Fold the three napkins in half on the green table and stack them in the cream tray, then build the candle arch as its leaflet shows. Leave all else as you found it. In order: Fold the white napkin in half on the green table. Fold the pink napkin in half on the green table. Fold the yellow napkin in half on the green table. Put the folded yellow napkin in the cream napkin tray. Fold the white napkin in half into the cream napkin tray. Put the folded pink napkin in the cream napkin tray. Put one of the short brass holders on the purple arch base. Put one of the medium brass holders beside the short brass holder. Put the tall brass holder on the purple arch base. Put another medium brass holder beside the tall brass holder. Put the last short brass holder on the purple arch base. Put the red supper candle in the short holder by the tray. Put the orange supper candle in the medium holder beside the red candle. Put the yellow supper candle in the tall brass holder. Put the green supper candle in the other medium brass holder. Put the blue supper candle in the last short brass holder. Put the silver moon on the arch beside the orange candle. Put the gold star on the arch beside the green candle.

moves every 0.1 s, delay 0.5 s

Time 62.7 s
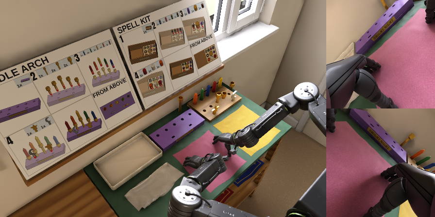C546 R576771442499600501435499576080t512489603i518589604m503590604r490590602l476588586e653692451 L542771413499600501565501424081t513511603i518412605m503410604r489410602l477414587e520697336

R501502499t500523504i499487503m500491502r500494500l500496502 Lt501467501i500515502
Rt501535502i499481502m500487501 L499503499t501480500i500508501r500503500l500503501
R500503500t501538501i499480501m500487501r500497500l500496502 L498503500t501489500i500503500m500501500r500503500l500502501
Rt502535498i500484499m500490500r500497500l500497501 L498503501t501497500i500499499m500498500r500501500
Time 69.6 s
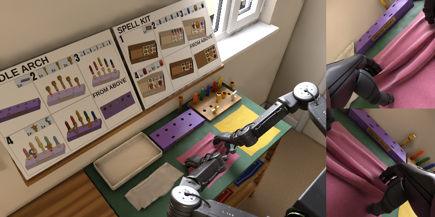C546 R575771443499600501435499576062t512502604i518578605m504575606r489572603l477574592e654692451 L542771413500600500565500424051t513493604i518429605m503430605r489427602l476426592e520696336

Rt500504500m500496500
Lt500501500
R501503500m500495500 L501502499
Rt500505501 Lm500501501
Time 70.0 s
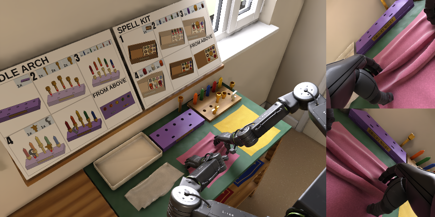C546 R575771443499600501435498576056t512505604i518572605m503575605r489572603l477574592e654692451 L542771413500600500565501424046t513490604i518431605m503430605r489433603l476432592e520697336

Rm500494500 Lt500501501
Lt500502501
R501503500t501506500m500495499
R501502500
hold
Rm500502501 L501502499t500503500
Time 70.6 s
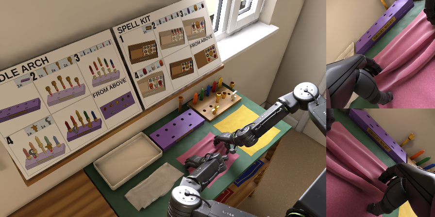C546 R575771443499600501435499576055t512505604i518572605m503574605r489572603l477574592e653692451 L542771413500600500565501424047t513490604i518431605m503430605r489430602l476428592e520697336

Rm500504501 Lm501502500
R500503500
Rt500506500
Rm500503500 Lt500503499
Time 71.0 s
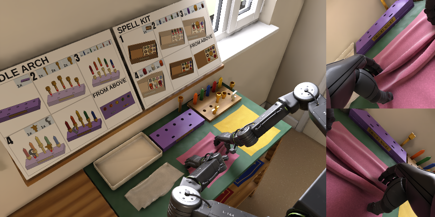C546 R576771442499600500435499576051t513506605i518572605m503569605r489572603l477574592e654692451 L542771413500600500565501424046t513490605i518431605m503430606r489430602l476428592e520697336

R500502501t501506500m500504500 Lt500504499
hold
Lt500501500m500502500
R501503501 Lt500498501
hold
Rt501507500m500501501 Lt500498500
R500502500 L500503500t500498500
hold
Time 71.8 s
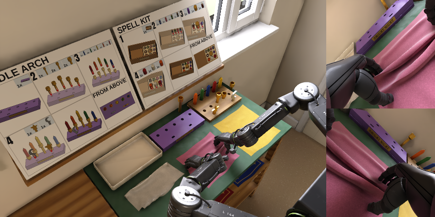C546 R576771442499600500435499576053t513506604i518572605m503573605r489572603l477574592e653692451 L542771413499600501565501424049t512492605i518431605m504431605r489430602l476428592e520697336

R500503501 L500502500t500497500
hold
Lm500501500
Lt501496500
L500503500
Rm499500500
Lt501495500
L500502500
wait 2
Lt501495499
R501502501m500500501
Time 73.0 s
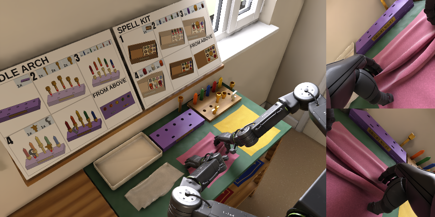C546 R575771442499600501435499576052t512507604i518572605m503572605r489572603l477574592e654692451 L542771413500600500565500424049t512492605i518431605m503431605r489430602l476428592e520697336

hold
R501503501
L501503499t501499501m499500501
R501503500
Lt500500501
L500502499
Rt501504500m500499500 Lt501502500
L500503499t501503500
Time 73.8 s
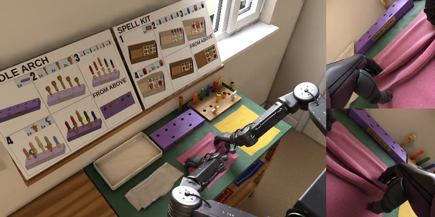C546 R575771442499600501435499576051t513508605i518572605m503572606r489572603l477574592e654692451 L542771413499600501565501424044t513488604i518431605m503431605r489430602l476428592e520697336

hold
Lt501503500m500499500
Rt501503500 L500502499t501504500
Lm501499500
Rm500499500 Lt500502500i500501500m500501500r500502500l500502500
R501502500 Li500502500
Rt501503500 L501503499m500501500
Lm500502501
R500503500 Lt500502501
Rt501502500 L501502499
hold
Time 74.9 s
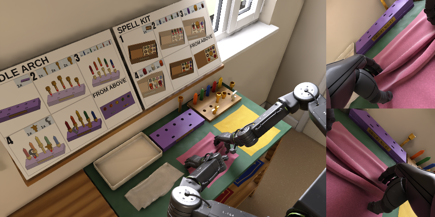C546 R575771442499600501435499576051t513508604i518572605m504572605r489572603l477574592e654692451 L542771413500600500565500424044t513488604i518431605m503432605r489431602l476430592e520697336

hold
Lt500503500m500502500
R501502500t501502500
hold
R501503500
Lm500502500
Lt500503500
Rm499500500
hold
L501503498
R501502500 Lm501503499
Rt501501501
R501503500
Lt499504499m500499500
R501503500 Lt499505500
Rm501500500 Lm499498501
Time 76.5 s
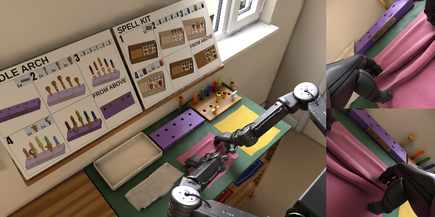C546 R575771443499600501435499576052t513507604i518572605m503572605r489572603l477574592e654693451 L542771413500600501565501424043t513488605i518433605m503432605r489432602l476431592e520697336

L500503499
Lm499498501
R501502500 L500503499t499505500
Lm500497500
R501503500 Lt500506500m500496501
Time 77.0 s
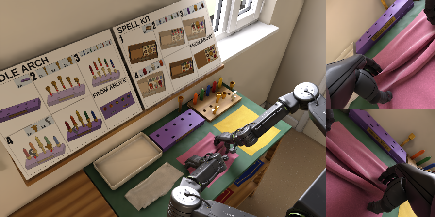C546 R575771443499600500435499576051t513508605i518572605m503572605r489572603l477574592e654692451 L542771413500600500565500424042t513488604i518433605m504434605r489432602l476431592e520697336

Rt500500499
hold
Rt500499499
Lt500505501m499496501
Li500499501m499495501
Rt500500501
Lt500506500m500496501
hold
R500503500t499499500 L500503499i500500499
hold
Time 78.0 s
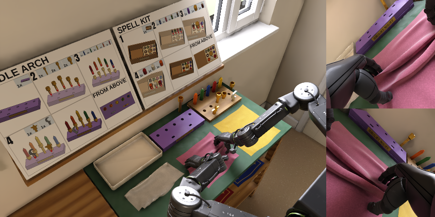C546 R576771443499600501435499576052t513507604i518572605m504572605r489572603l477574592e654693452 L542771413500600500565500424043t513488604i518433605m503434605r489432602l476431592e520697336

hold
Lm500498501
Lt499504500
Lt499503500
Rt500500501
Rm500501501
hold
Rm500501500 Lt499502501
R501503500
Lt499502500
R501502500
Rt500499499 Lt500499499i500502500m500501500r500503500l500503500
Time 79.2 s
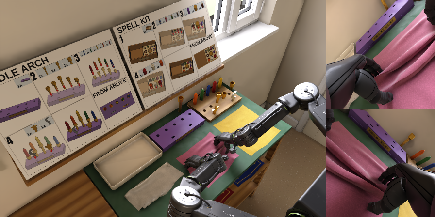C546 R575771443499600500435499576052t512507605i518572605m503571605r489572603l477574592e654693451 L542771413500600501565501424045t513490605i518433605m503432605r489432602l476431592e520697336

R501503500 Lt501487498i500508500m500505499r500507500l500507500
Lt502474494i500514498m500509498
L501502499t503467491i499516497m501511498r500505500l501505500
L501502499t502479494m500510499r500506500l501505500
Lt500497500i500505500m500508500r500507500l500507500
Rm500500501 L501502499t499507504i500501501r500507500l500507500
Lt498509504i500500501r500506500l500507500
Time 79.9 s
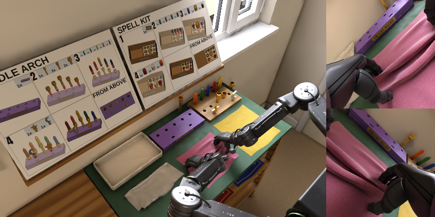C546 R575771443499600500435499576052t512507604i518572605m503572605r489572603l477574592e654693451 L542771413500600500565501424038t513486604i518438605m503433605r489437603l476435592e520697336

Lt499508503i500499501m500503501r500505500l500505500
Rt500501501 L501503499t499506502
R501503499 Lt499505502i501498501l500502500
L501503498r500502500
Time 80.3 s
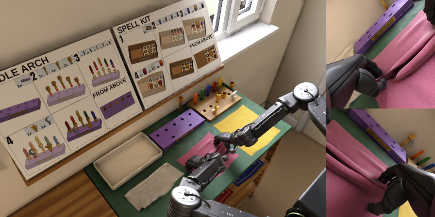C546 R575771443499600501435499576053t512506604i518572605m504572605r489572603l477574592e654693451 L542771413499600501565501424004t515463599i517449603m503443604r489444603l477443592e520697336

Lt500503501l500501500
R501503500 Lm500503500l500501500
Ll500501500
hold
L501503498t500504500
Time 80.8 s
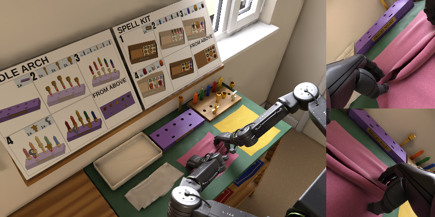C546 R575771443499600501435499576052t512507605i518572605m503572606r489572603l477574592e654693452 L542771413499600501565501424013t513472603i518448605m503445605r489451603l477449592e520697336

R501502500 L501502498
Lt500503501
hold
L501503498
R501503499m500501499
L501503499
Rt501500499 Lr500501500
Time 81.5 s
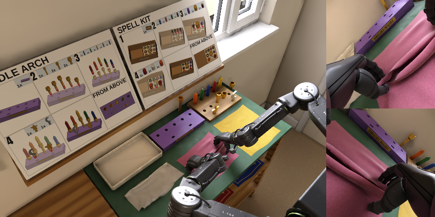C546 R575771443499600501435499576052t512507605i518572605m503572606r489572603l477574592e654693451 L542771413499600501565501424016t513475603i518448605m503444605r489452603l477451592e520697336

R501503500
Rm500499501
hold
R501502500 L501502499
hold
R501503500t501500501
L501503499
Ll500501500
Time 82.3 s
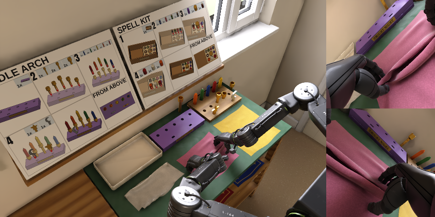C546 R575771443499600500435499576052t512507604i518572605m503572605r489572603l477574592e654693451 L542771413500600501565501424015t513474604i518448605m503445605r489453603l477451592e520697336

R501503500
hold
R501502500
hold
R501503500
Rt502500500 L500502499
hold
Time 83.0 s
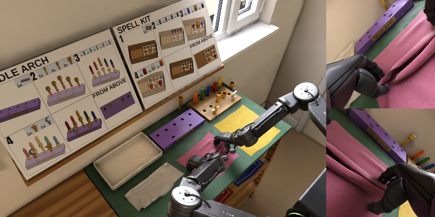C546 R575771443499600501435499576052t512507605i518572605m504572605r489572603l477574592e654693452 L542771413500600500565501424015t513474604i518448605m503446605r489453603l477452592e520697336

R501502500
Rm499500500 L501503499
hold
R501503500
hold
L501502499
hold
R501502500 L500503499
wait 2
R501503500
L501502499
Ll500499500
Lt500504501i500496501m500498501r500495500l500494501
R501502500m500501500 Lt500508501i500492501m500493501r500489500l500490501
Lt500510500i500490500m500491500r500486500l500487500
Lt500511500i500490500m500490500r500489500l500492500
R501503500t501501501 Lt500511500i500491500m500492500l501493499
L500502499t499510500m501494500
Lt499508501i499495501m501495501
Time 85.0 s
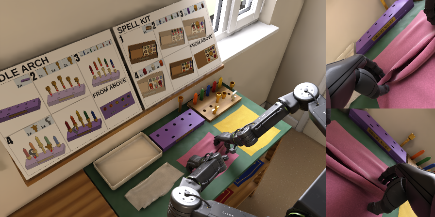C546 R575771443499600501435499576052t513507604i518572605m503572605r489572603l477574592e654693452 L542771413500600500565501424016t513474604i518446605m503446605r489450603l476448592e520697336

R501502500 Ll500499500
Rt501500500m500499500 L500503499m500497501
Lt500495500i500501500m499500500r500504499l500504500
L500503499t501488498i500505499m500502499
